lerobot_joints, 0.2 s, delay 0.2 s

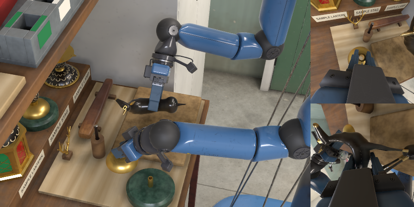R joints 8 -6 116 36 -90 23, 468 -136 177, 36 55 -76, -28 -71 -65, 48. L joints -16 14 85 29 -66 -45, 592 -32 138, 38 -57 -73, -83 -56 0, 24. Torso joints 830. Base. Camera 741 825 1118, -20 -70 -68, -96 27 1
{"right_j1.pos": 7.8, "right_j2.pos": -5.8, "right_j3.pos": 116.3, "right_j4.pos": 36.2, "right_j5.pos": -90.2, "right_j6.pos": 23.4, "right_grip.pos": 51, "left_j1.pos": -15.7, "left_j2.pos": 13.8, "left_j3.pos": 84.5, "left_j4.pos": 29.3, "left_j5.pos": -65.5, "left_j6.pos": -45.1, "left_grip.pos": 25, "t1.pos": 830.4, "forward.pos": 0.0, "left.pos": 0.0, "turn_left.pos": 0.0}

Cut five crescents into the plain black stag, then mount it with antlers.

{"right_j1.pos": 9.8, "right_j2.pos": -3.3, "right_j3.pos": 111.7, "right_j4.pos": 53.0, "right_j5.pos": -88.1, "right_j6.pos": 20.1, "right_grip.pos": 40, "left_j1.pos": -9.7, "left_j2.pos": 12.8, "left_j3.pos": 86.2, "left_j4.pos": 38.4, "left_j5.pos": -78.0, "left_j6.pos": -63.3, "left_grip.pos": 0, "t1.pos": 830.7, "forward.pos": -0.1, "left.pos": 0.1, "turn_left.pos": 0.0}
